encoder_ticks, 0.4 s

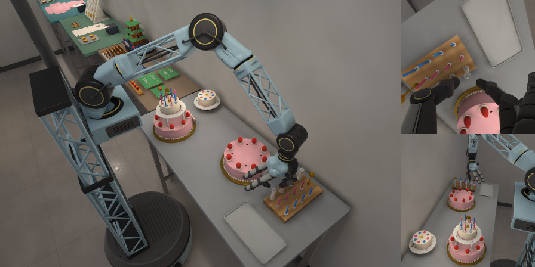R joints 29 64 -31 82 -144 -49 -42, 555 -564 139, -7 4 -100, -86 50 8, 36, tips 0 -31 176, 30 125 157, 0 28 178, -30 125 157. Torso joints 766. Camera 21 -992 1075, 32 65 -69, 86 -50 -8
2376,2773,1692,2983,411,1489,1571,36,0,-31,176,30,125,157,0,28,178,-30,125,157,766

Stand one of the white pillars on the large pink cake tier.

2384,2809,1703,2969,428,1511,1564,28,0,-29,175,30,124,158,0,24,177,-30,123,158,766
